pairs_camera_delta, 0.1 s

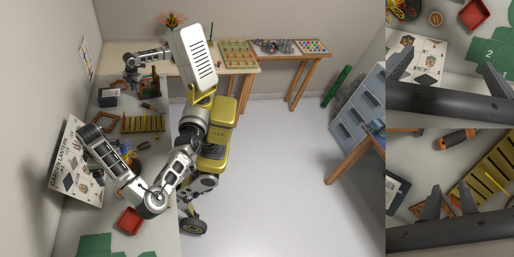R -353 -238 1427, -5 66 75, 87 40 -30, 28. L -335 154 883, -6 65 76, 13 76 -64, 110. Base. Camera 1925, 5 -65 -76

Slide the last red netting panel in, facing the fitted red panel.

R: position x=-16 y=+31 z=-13 rotation rx=+0.5 ry=-5.9 rz=-6.7 | L: position x=+0 y=+0 z=+0 | base forward=+0 left=+0 turn_left=+0.0
